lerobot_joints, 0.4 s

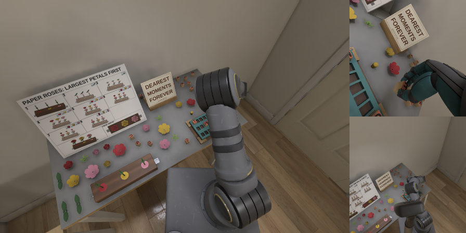R joints -26 46 -45 108 -80 -55 49, 531 1 85, 15 -2 -99, 67 74 8, 15, tips 12 24 104, 20 51 106, 5 52 105. Torso joints 579. Base. Head 1 57. Camera 10 160 738, 54 1 -84, 1 -100 0
{"j1.pos": -25.8, "j2.pos": 45.9, "j3.pos": -44.8, "j4.pos": 108.4, "j5.pos": -79.7, "j6.pos": -54.8, "j7.pos": 49.0, "grip.pos": 19, "thumb_x.pos": 12.1, "thumb_y.pos": 24.1, "thumb_z.pos": 104.3, "index_x.pos": 19.7, "index_y.pos": 51.2, "index_z.pos": 106.0, "middle_x.pos": 4.7, "middle_y.pos": 52.3, "middle_z.pos": 105.3, "t1.pos": 579.3, "forward.pos": 0.0, "left.pos": 0.0, "turn_left.pos": 0.0, "pan.pos": 0.8, "tilt.pos": 57.2}

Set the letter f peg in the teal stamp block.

{"j1.pos": -20.3, "j2.pos": 39.7, "j3.pos": -49.9, "j4.pos": 127.7, "j5.pos": -71.9, "j6.pos": -60.0, "j7.pos": 38.6, "grip.pos": 1, "thumb_x.pos": 13.6, "thumb_y.pos": 37.5, "thumb_z.pos": 100.7, "index_x.pos": 18.4, "index_y.pos": 43.1, "index_z.pos": 103.5, "middle_x.pos": 4.6, "middle_y.pos": 46.4, "middle_z.pos": 103.1, "t1.pos": 579.3, "forward.pos": 0.0, "left.pos": 0.0, "turn_left.pos": 0.0, "pan.pos": 0.8, "tilt.pos": 57.2}
